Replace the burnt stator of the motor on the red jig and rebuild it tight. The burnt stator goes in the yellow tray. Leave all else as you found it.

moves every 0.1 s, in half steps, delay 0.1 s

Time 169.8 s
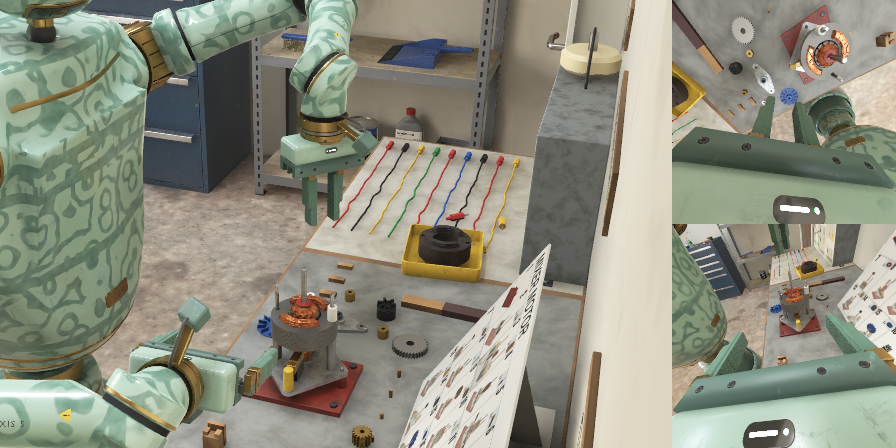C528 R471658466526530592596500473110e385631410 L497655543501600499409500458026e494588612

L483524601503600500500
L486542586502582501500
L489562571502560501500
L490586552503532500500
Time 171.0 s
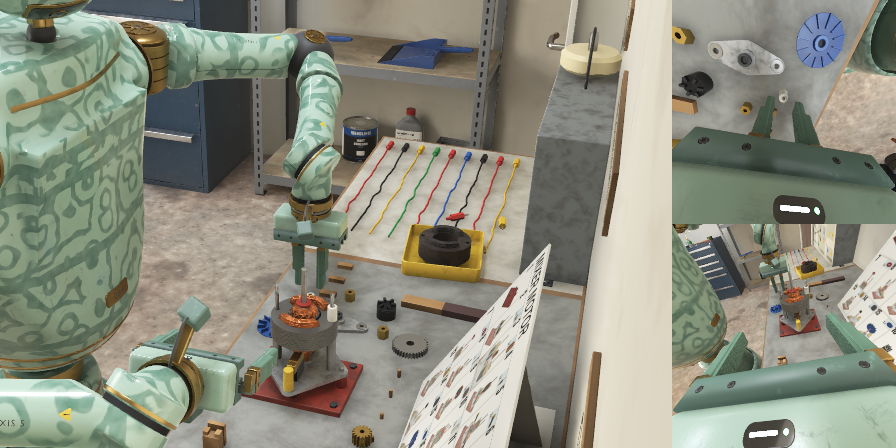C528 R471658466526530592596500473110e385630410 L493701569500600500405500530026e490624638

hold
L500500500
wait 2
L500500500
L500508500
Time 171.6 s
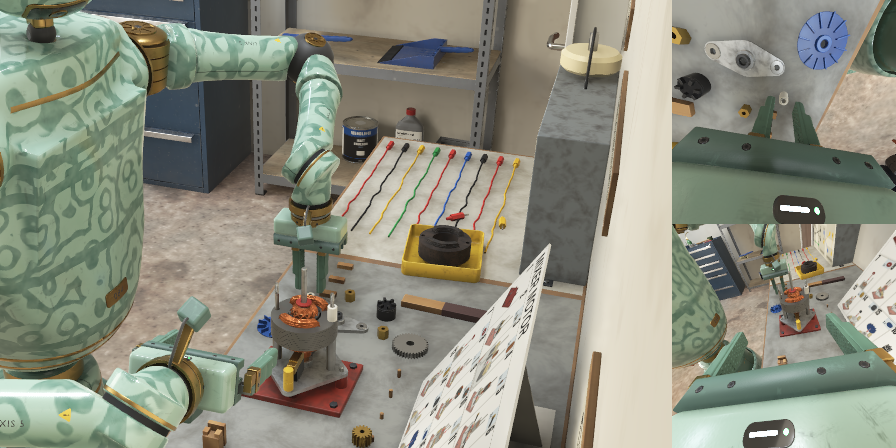C528 R471658466526530592596500473110e385631410 L493702569500600500405500530026e490625639

L500520500
L500524500
L499524502
L499514502
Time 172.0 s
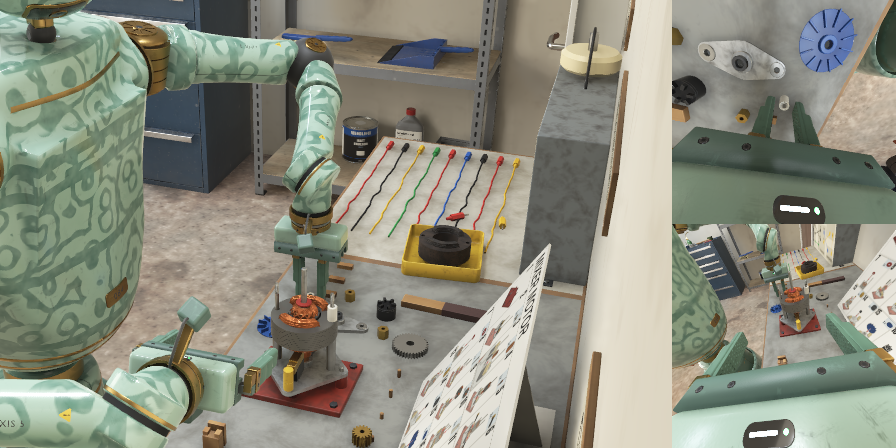C528 R471658466526530592596500473110e385631410 L493706569500600500405500530026e489628638

hold
hold
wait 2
L500500500499500502474
hold
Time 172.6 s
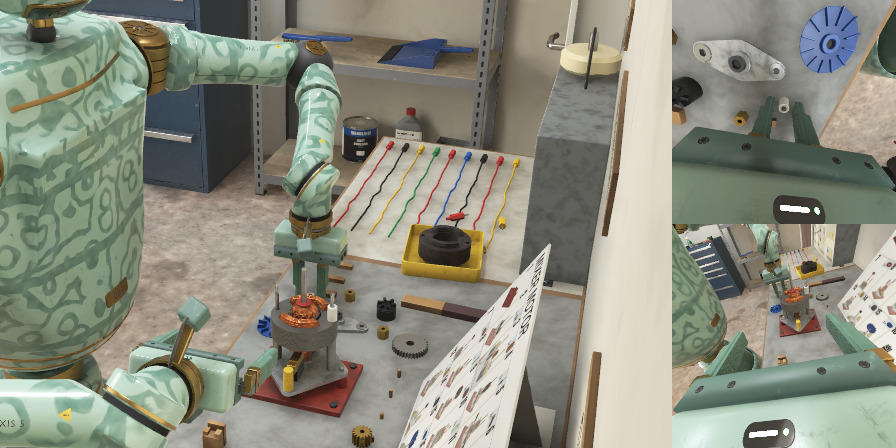C528 R471658466526530592596500473110e385631410 L493707569500600500405500530013e489628638

L500500500500500500500
hold
L500492500
L500480500
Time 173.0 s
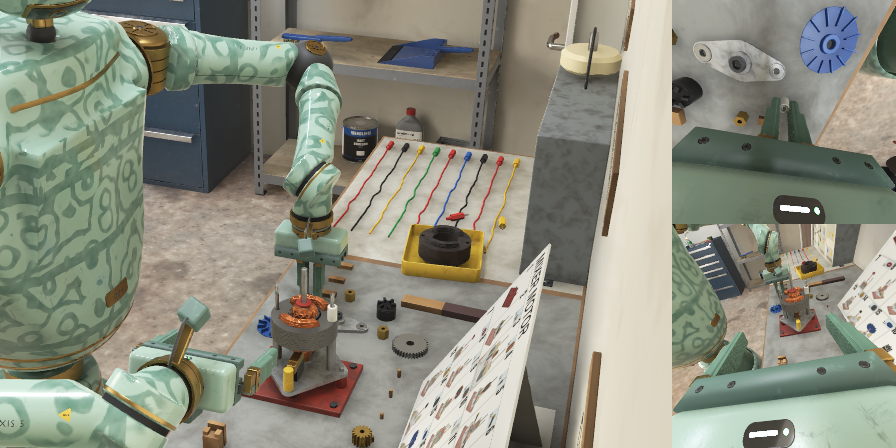C528 R471658466526530592596500473110e385631410 L493707569500600500405500530012e489628638

L498466496500502500500
L496456492
L495452479500514500500e513468485
L493454465500534500500
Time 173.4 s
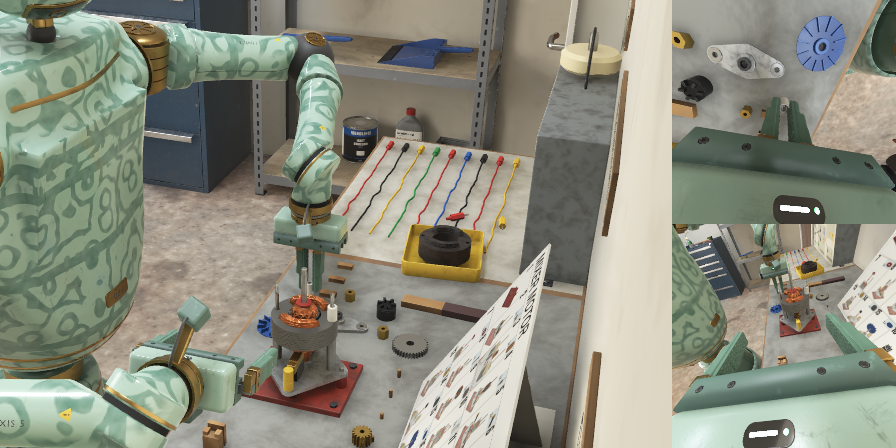C528 R471658466526530592596500473110e385631410 L493699568500600499405500532012e490625638

L489450446500554500500
L485438428500570500500
L482428414500580500500
L480422410500584500500
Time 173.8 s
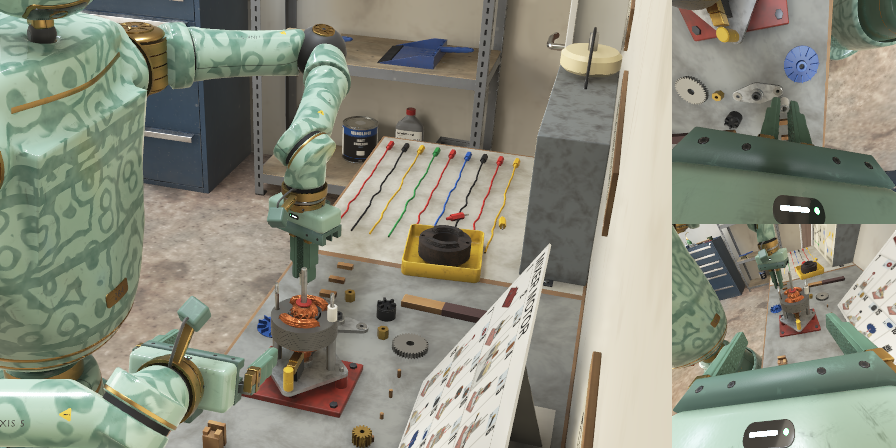C528 R471658466526530592596500473110e385631410 L490688555500600500427500569012e495618628

L480420407500584500500
L480422407500584500500
L479426412498582499500
L480430417498576499500
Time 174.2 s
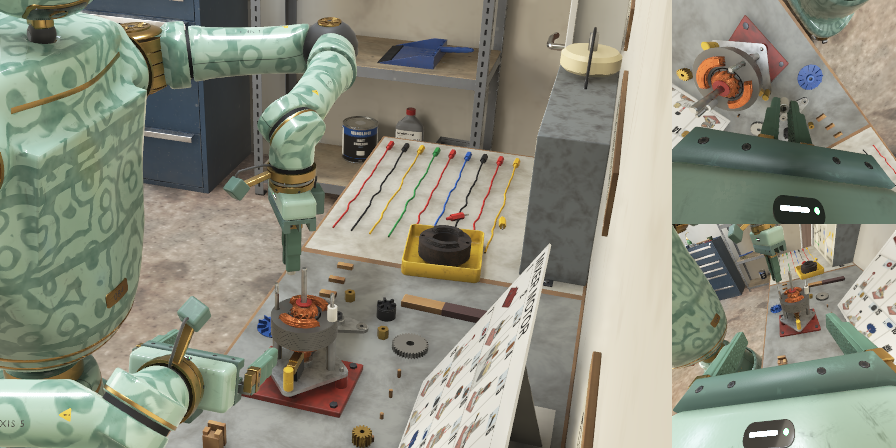C528 R471658466526530592596500473110e386631410 L486671535500600500482499598012e499610609

L485442431498566499500
L490460449500552500500
L493482468499536502500
L496506482
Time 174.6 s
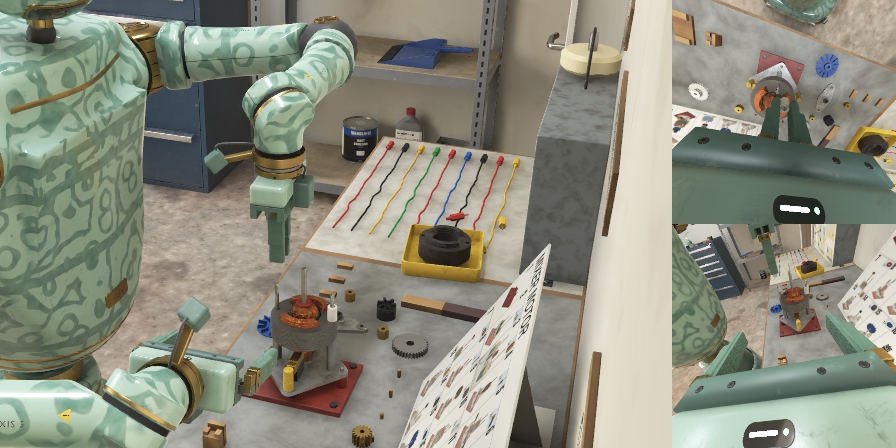C528 R471658466526530592596500473110e385631410 L483660522500600500526500596012e499606594

L496522492
L497524498
L500518500
hold
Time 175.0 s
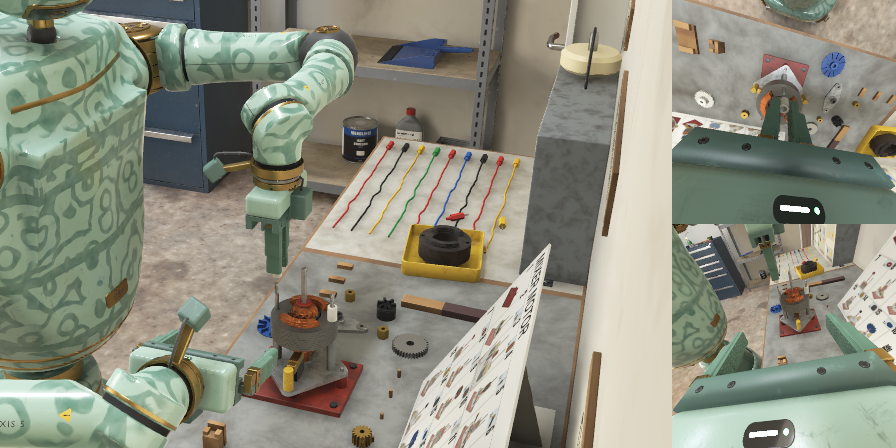C528 R471658466526530592596500473110e385631410 L483664520499600500530500595012e499609591

hold
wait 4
L498500499
L498502499
L498506499
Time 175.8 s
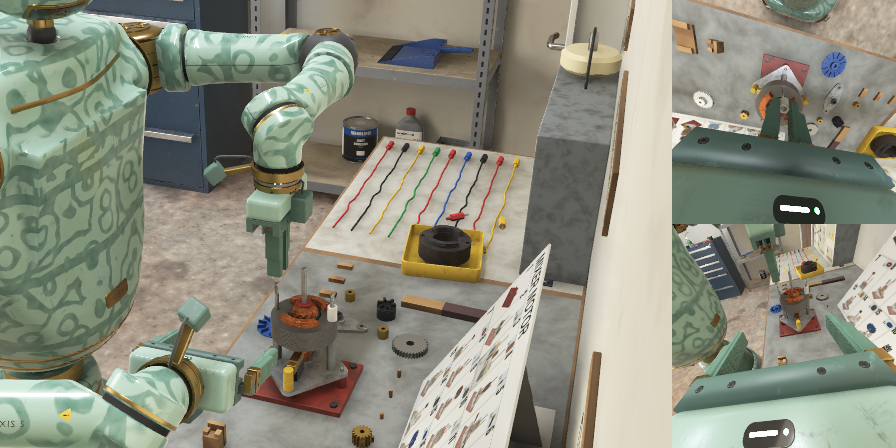C528 R471658466526530592596500473110e385631410 L483665520499600500530501596012e499610591

L499510502
L499510502
L499510502
L498510499
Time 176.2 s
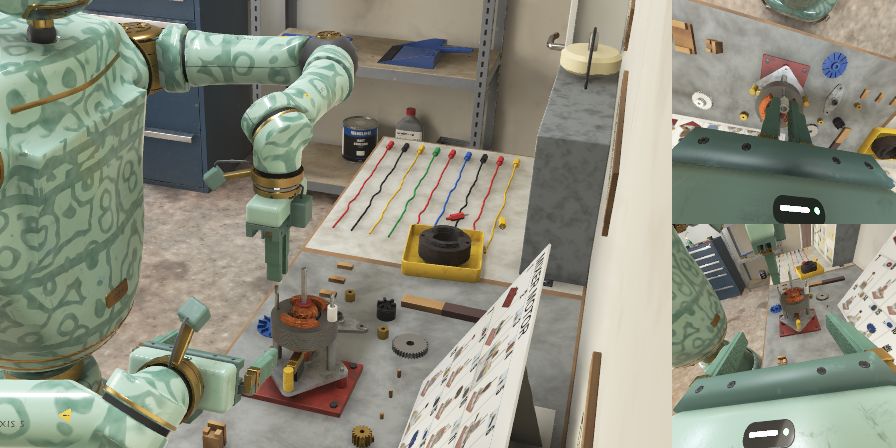C528 R471658466526530592596500473110e385631410 L483667520499600500530500596012e499611591

L498510499
L500510500
L499510502
L499510502
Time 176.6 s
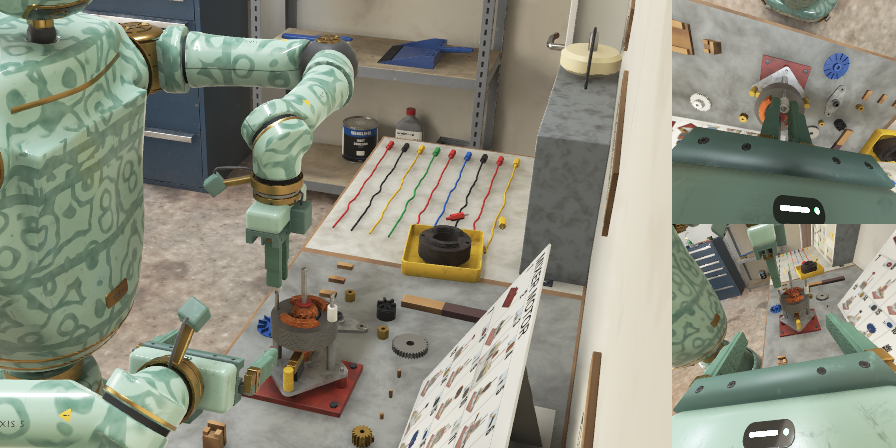C528 R471658466526530592596500473110e385631410 L483669520499600500530500596012e499613591

L499510502
L500510500
L500508500
L500508500
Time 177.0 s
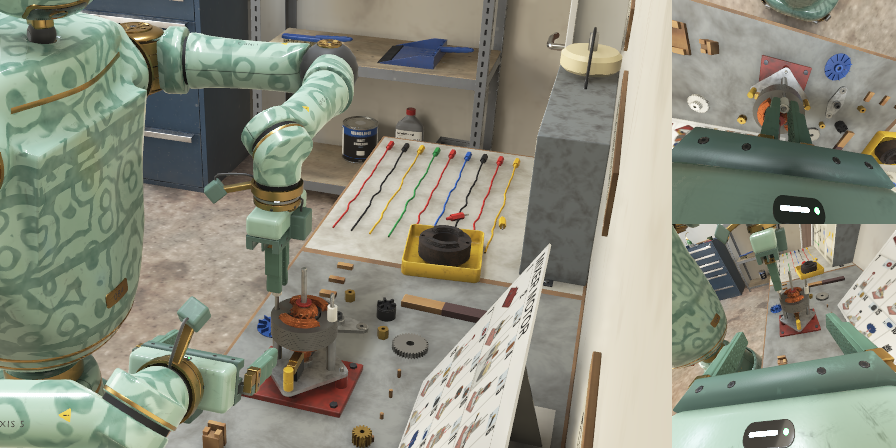C528 R471658466526530592596500473110e385631410 L483671520499600500530501596012e499615591

L499510502
L499510502
L500510500
L500510500
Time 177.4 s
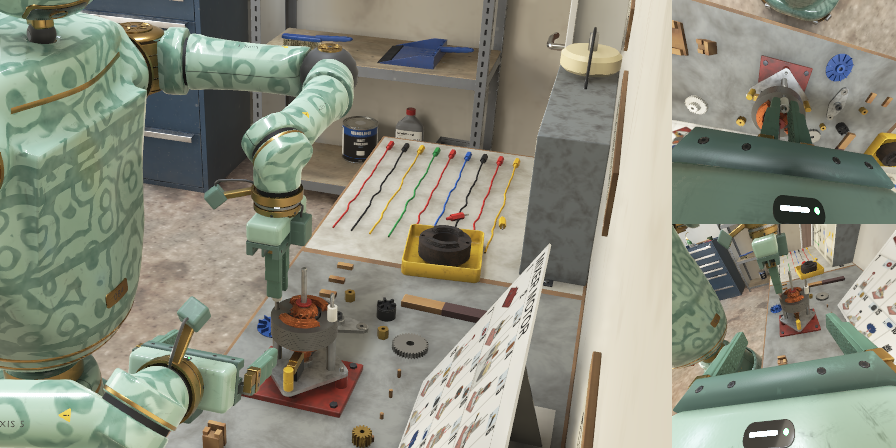C528 R471658466526530592596500473110e385631410 L483674520499600500530501596012e499616591

L500510500
L499510502
L499510502
L500510500
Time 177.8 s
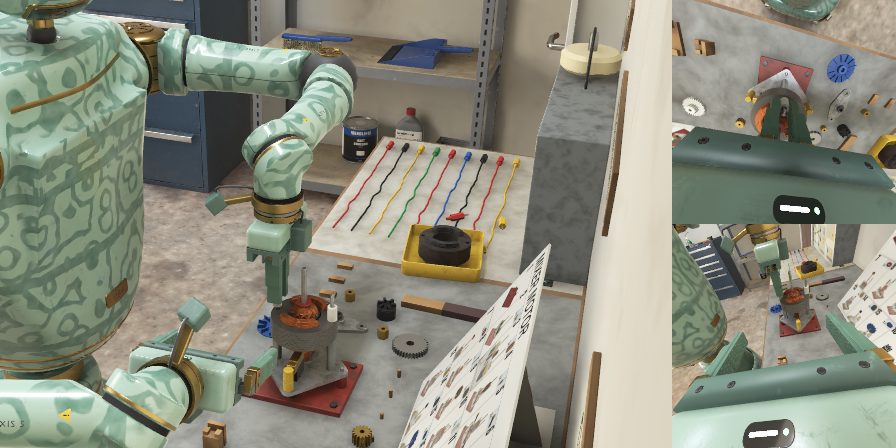C528 R471658466526530592596500473110e385631410 L483676520499600500530501596012e499618591

L500508500
hold
hold
L500500500
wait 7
L500500500500500500514
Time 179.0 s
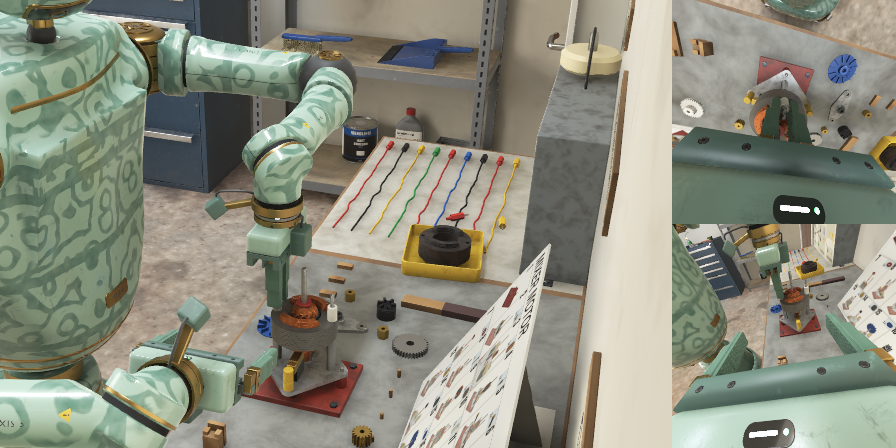C528 R471658466526530592596500473110e385631410 L483677520499600500530500596012e499619591

hold
hold
hold
L499496502
L499484502
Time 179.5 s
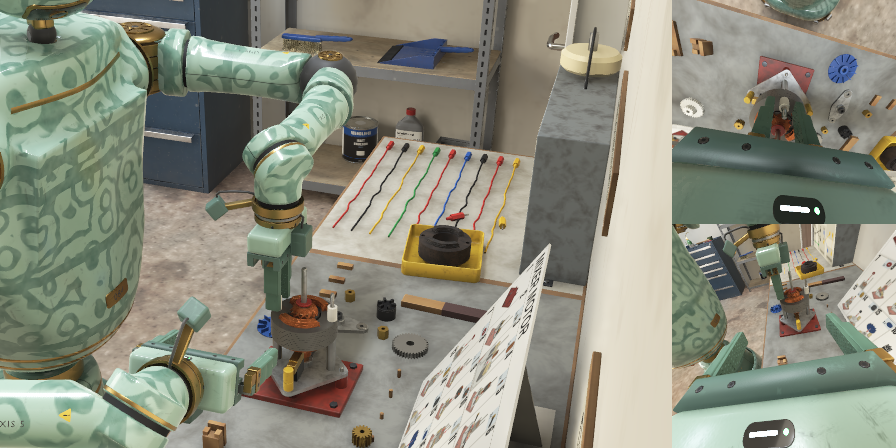C528 R471658466526530592596500473110e385631410 L483677520499600500530500596026e499619591

L499468502
L499444502
L501426506
L508422516
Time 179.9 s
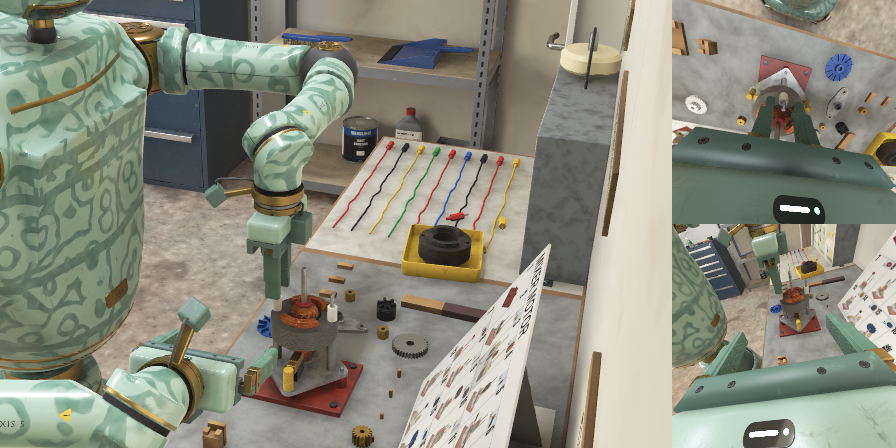C528 R471658466526530592596500473110e385631410 L483671520499600500530501596026e499614591

L514432525500490500500
L516456529500454500500
L513476526500416500510
L515486528502396501500
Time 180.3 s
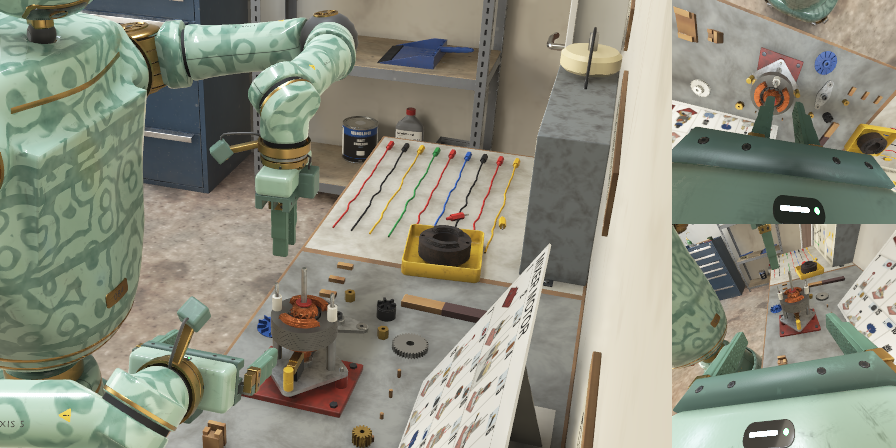C528 R471658466526530592596500473110e385631410 L486657524499600499516501599026e499603596

L518490530502390501500
L520494534502388501500
L523498541500388500500
L526498543500388500500
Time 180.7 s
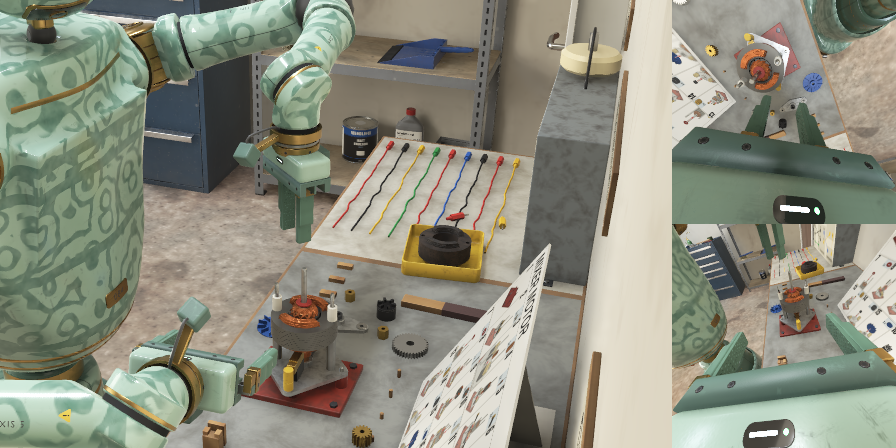C528 R471658466526530592596500473110e385631410 L490655532500600500432500574036e496591605

L526498543500390500500
L524500542502390501500
L523504541502388501500
L522506538500388500500
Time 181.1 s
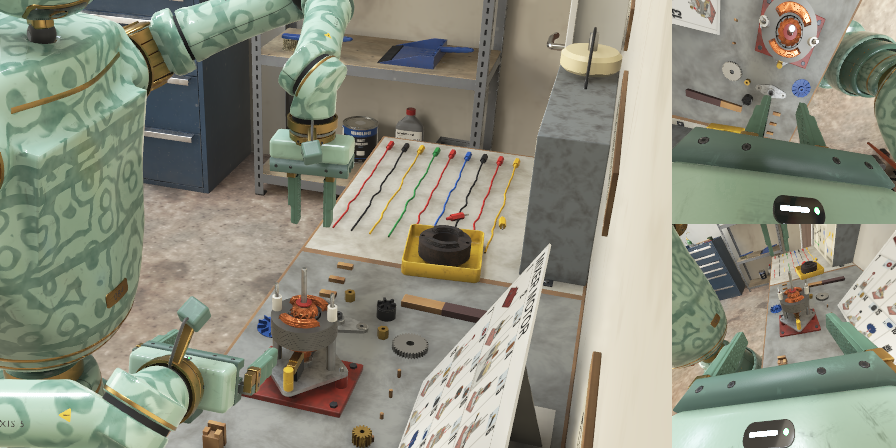C528 R471658466526530592596500473110e385631410 L496655541500600500400500500036e493583612

L521510537500388500500
L518514533499388502500
L518518530499392502500
L518526530500406500500e495496511
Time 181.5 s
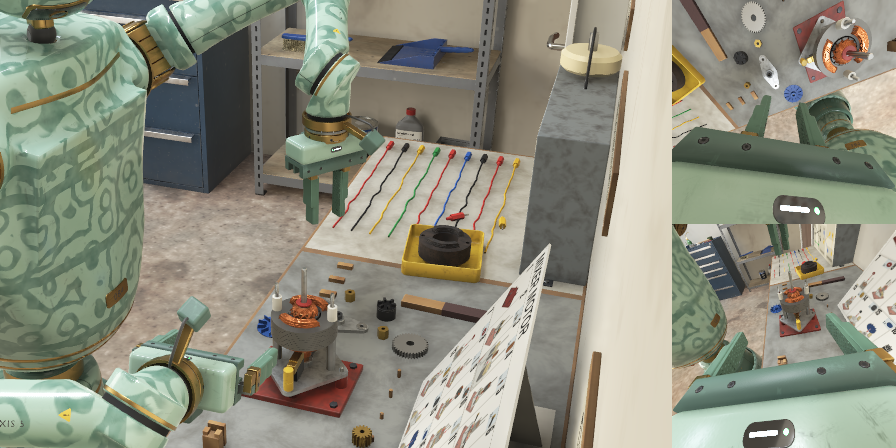C528 R471658466526530592596500473110e385631410 L500658547500600500425500434036e490579616

L518538530500428500500e504516515
L516568529500460500500e517542514
L514596525e527572517
L507614515500498500500e532586503
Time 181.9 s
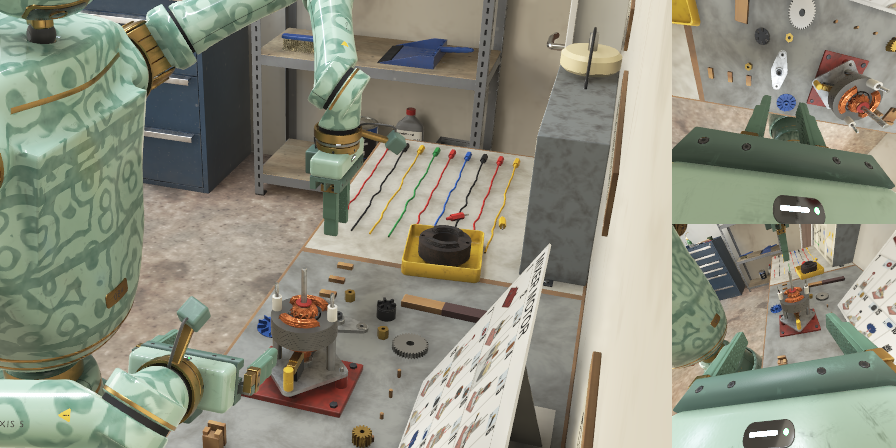C528 R471658466526530592596500473110e385631410 L504667554500600500470500405036e491582619

L502618504
L498610499e523582489
L498594499e517580490
L500566500e509556494
